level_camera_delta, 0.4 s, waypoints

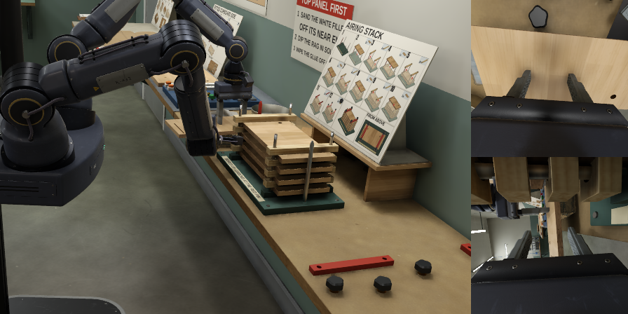R -32 528 1574, 7 17 98, 8 98 -17, 64. L 27 536 1712, 0 100 0, -92 0 -40, 66. Base. Camera 606, 3 36 93, 100 -8 0

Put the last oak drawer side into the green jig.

R500500500500500500500 L470445522493500497501 B500500500
